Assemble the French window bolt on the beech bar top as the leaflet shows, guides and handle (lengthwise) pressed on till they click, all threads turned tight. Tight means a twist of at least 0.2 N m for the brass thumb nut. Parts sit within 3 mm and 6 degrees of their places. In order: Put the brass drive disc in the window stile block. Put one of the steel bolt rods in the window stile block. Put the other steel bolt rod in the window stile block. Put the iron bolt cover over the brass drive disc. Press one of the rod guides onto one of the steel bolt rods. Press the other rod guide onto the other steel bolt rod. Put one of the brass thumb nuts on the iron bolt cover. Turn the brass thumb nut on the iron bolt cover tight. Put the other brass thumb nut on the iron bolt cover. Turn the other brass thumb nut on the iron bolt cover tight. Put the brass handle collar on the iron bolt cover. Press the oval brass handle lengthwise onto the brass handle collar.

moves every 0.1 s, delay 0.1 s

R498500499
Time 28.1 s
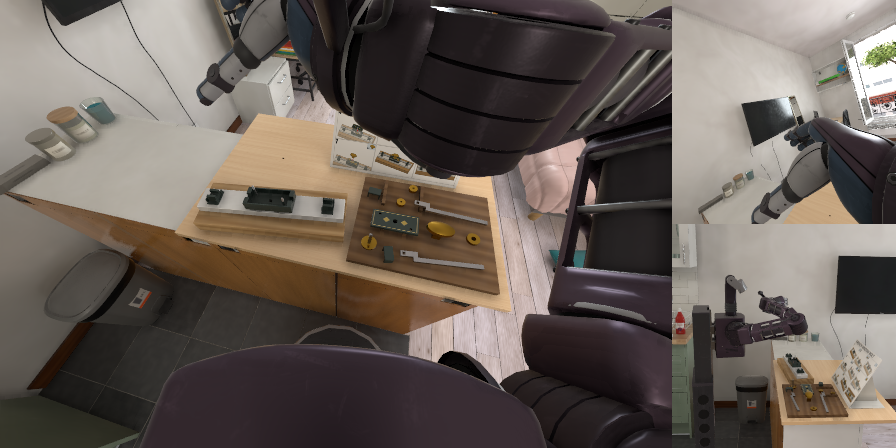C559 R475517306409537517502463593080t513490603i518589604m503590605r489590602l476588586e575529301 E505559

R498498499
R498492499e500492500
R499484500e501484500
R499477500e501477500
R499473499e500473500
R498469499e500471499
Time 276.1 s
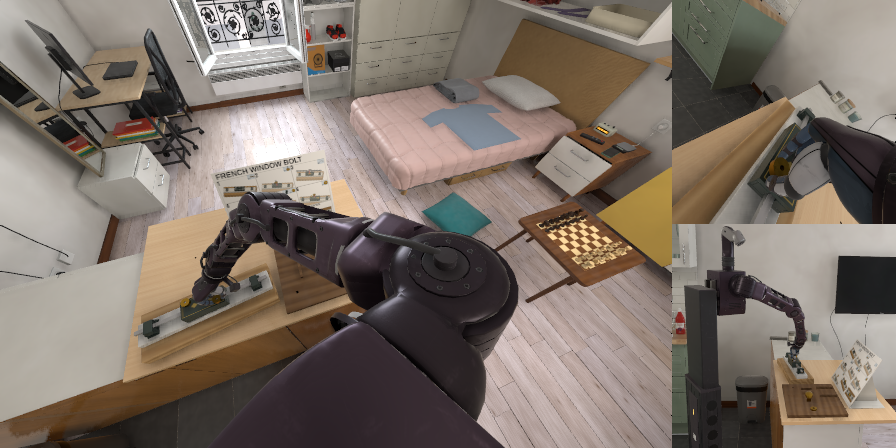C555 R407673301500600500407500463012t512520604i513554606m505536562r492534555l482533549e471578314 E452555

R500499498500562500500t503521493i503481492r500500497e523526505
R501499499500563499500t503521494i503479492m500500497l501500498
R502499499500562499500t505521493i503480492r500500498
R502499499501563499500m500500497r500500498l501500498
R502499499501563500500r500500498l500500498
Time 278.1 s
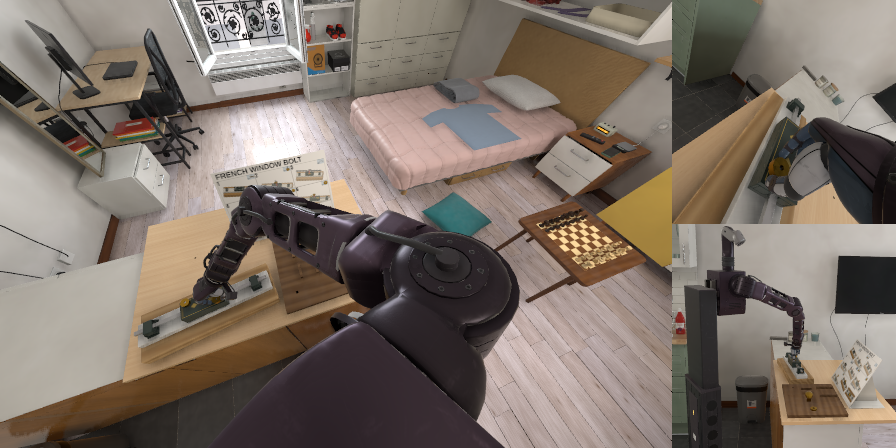C555 R407673301499600500410499456015t513520604i513559605m506536560r492533553l482533547e468578311 E452555

Ri500495500e502509497
R500500499500516499500t500502500i501498500
R500500499500543500500t501510498i502491497m500500499r500500499l500500499
R500499499500558501500t501513497i502488496m500500497r500500497l501500498
R500499498500562501500t502514496i502488496e522519511
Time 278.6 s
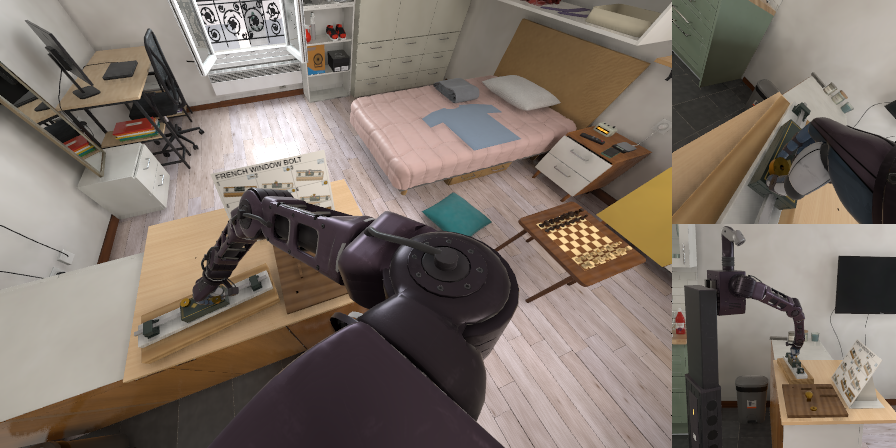C555 R407673301500600500403500474011t512522604i513554605m506537562r492533555l482533550e471579314 E452555

R501499498500563500500t503516496i502486496m500500497r500500497l501500498e523535499
R502499499500563499500t504517495i502484495m500500497l500500498
R502499499500563499500t505519494i502482493r500500498l500500498
R501499499501562499500i502479492m500500497r500500498l500500498
R500499498501563500500r500500498
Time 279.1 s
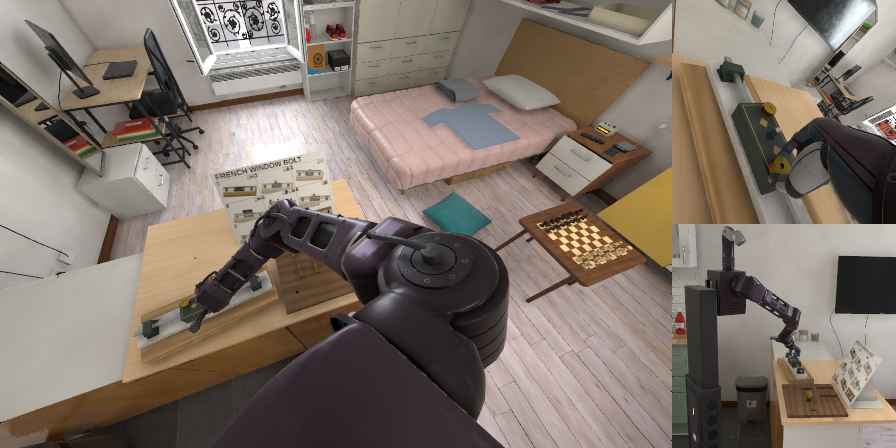C555 R407673301500600499429500571009t512524604i514555605m506537557r492533551l482533546e475593306 E452555

R501499498501557500500m500500497r500500498l500501498
R503499497500538500500
R503499497500516499500
Rt501518494i503481493m500501499r500501499l500501499
hold
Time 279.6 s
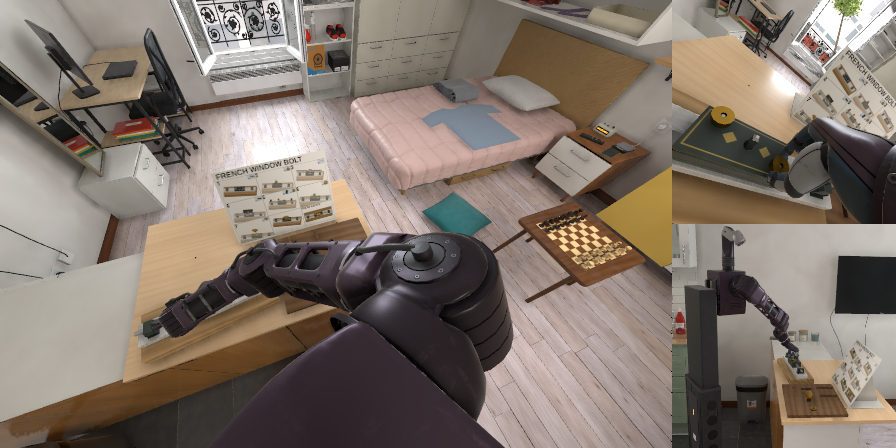C555 R407673302500600500486500599009t514524604i512555605m506537554r492533549l482534544e469596292 E452555

R501499499500500500500
Ri503480492r499501499
hold
hold
hold
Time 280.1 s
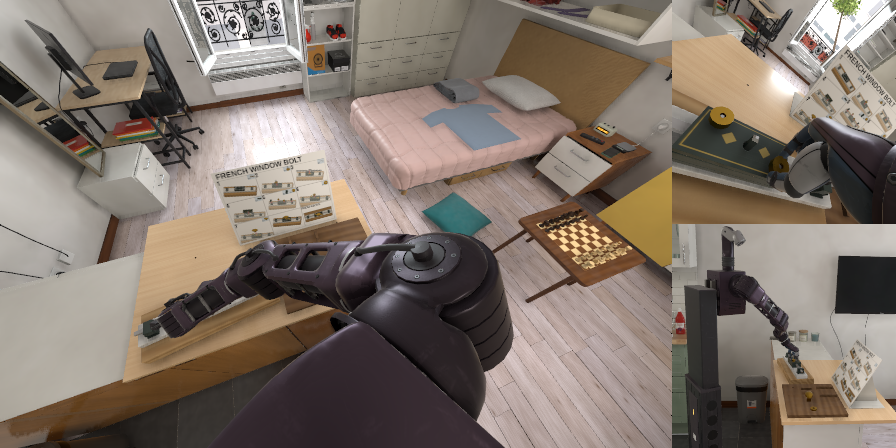C555 R407673302499600500486500599010t514524604i512555605m506538553r491535548l482535543e469596292 E452555

R501499499500500500500
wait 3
R502499498500478499500t500512496i503487496r500501500e515504521
R503499497500456499500t500503499i501497499r500501500
R503499497500442500500t500498500i500501500r500499500
R503499498500440500500t500497500i500502500r500499500
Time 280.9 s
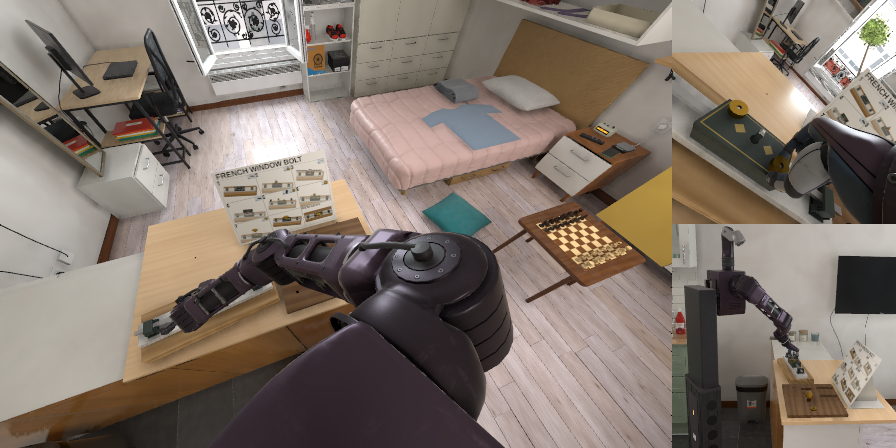C555 R407673302500600500443500582011t515523604i513557605m506538553r491535548l482535543e476596304 E452555

R502499498500440500500e517481538
R500500497499440500500i500499500
R500500497499442500500e493468521
R500500497499445500500
R500499499499455500500i500497499
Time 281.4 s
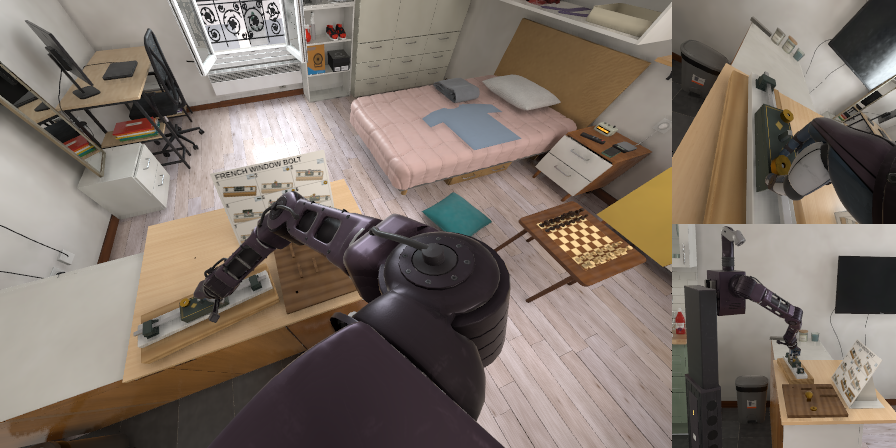C555 R407674300500600500400500500014t514521604i512559606m506538553r491534548l482535543e477584316 E452555

R499497501500466500500
R499496501500474501500e479485488
R500497499500476500500e489497490
R501500499500477499500t498499500i500498500m500499507r500499506l500498506
R501500499500479499500i500497500m499499509r500499508l500498507
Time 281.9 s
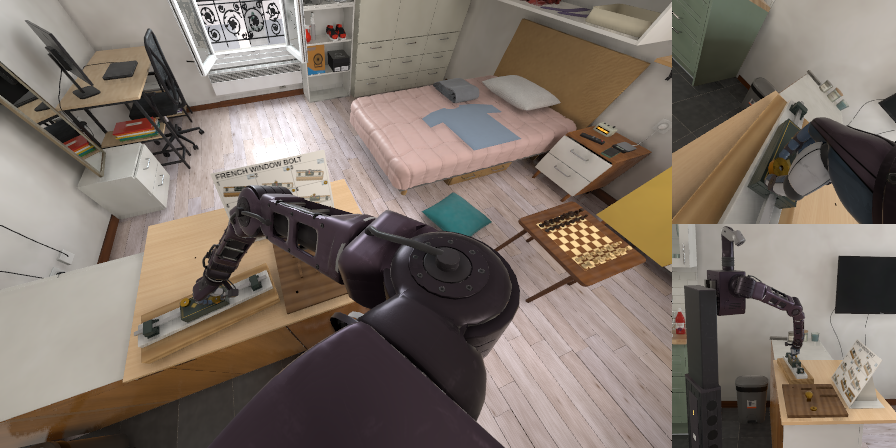C555 R407673301500600500412500452014t514520604i512557605m506537555r491534549l482534545e468578311 E452555

R501500499500484499500t499500500i501500500
R501500499500508500500t500507499i501494499m500500503r500501502l501500501e506501507
R500500499500536500500t501514497i502487497m500500498r500501498l501500498
R500498499500556501500t502519494i503481493
R500498498500561501500m500500497r500500498l501500498e520512513
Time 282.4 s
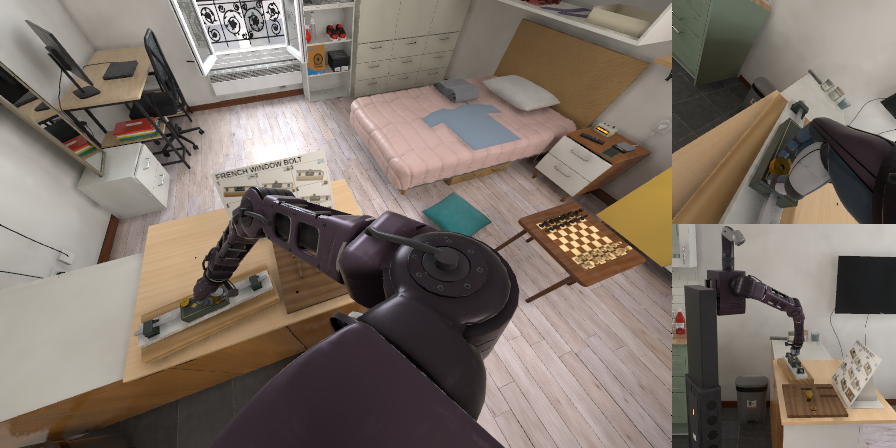C555 R407673301500600500402500479010t512523604i513555605m505536560r492534553l482533548e471578314 E452555

R500499498500562500500t503520494i502481493m500500497r500500498l501500498e524532503
R501499499500562499500r500500498
R502499500500563499500i503482494m500500497r500500498l500500498
R502499499501563500500t504518494r500500498l500500498
R501499499501563500500
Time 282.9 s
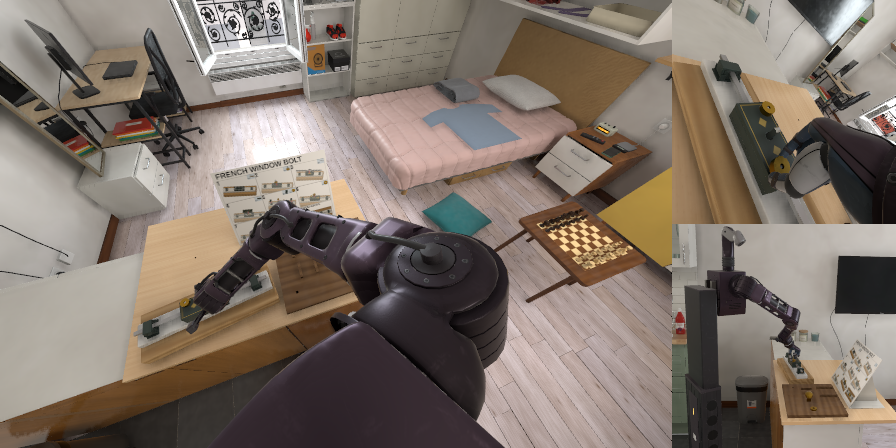C555 R407673301500600499432500574009t513525604i514556605m505536555r492534550l482533545e476592308 E452555

R501499499501560500500t502515495i501482494m500500498r500500498l500500499
R502499498501526499500t501507498i500493498m500500499r500501500e493511474
R503500497501483499500t500499500i500501500m500500501r500500501l500500501
R503500498500451500500t500497500i501502500
R503499499500441500500
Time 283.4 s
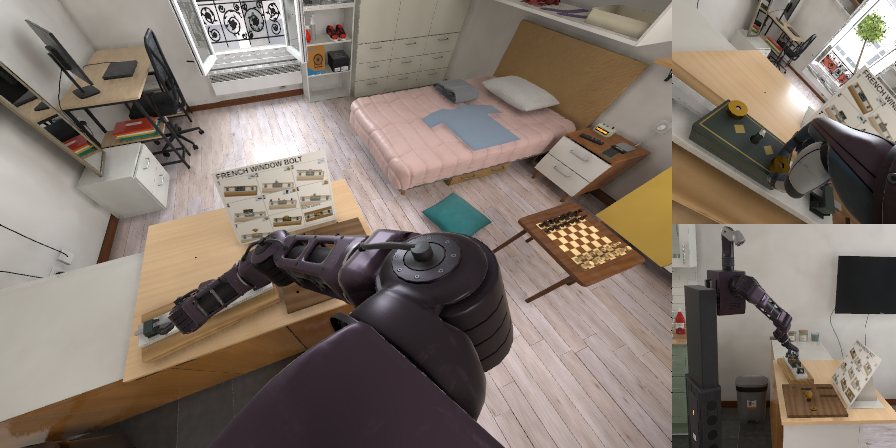C555 R407673302500600500447500585012t513523604i514559606m505536555r492534550l482533545e476597303 E452555

R502500499500440500500
R500500498500440500500
R499501497499441500500e498471523
R500500496499445500500i500498500
R500499499499453500500
